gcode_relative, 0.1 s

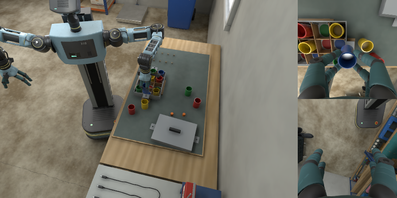R 296 -369 232, 0 0 -100, 0 100 0, 112, tips 19 -66 131, 19 66 131, -19 66 131, -19 -66 131. L 354 392 148, 1 0 -100, 93 -37 1, 25, tips 19 20 131, 19 -21 131, -19 -21 130, -19 20 130. Base. Camera 1207 276 1135, -60 10 -80, 15 99 1

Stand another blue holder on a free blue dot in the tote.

T1 G91 G1 X-0.4 Y0.1 Z0.1
T2 G91 G1 X-6.0 Y3.1 Z0.1 A0.0 B0.0 C0.0 S10.5
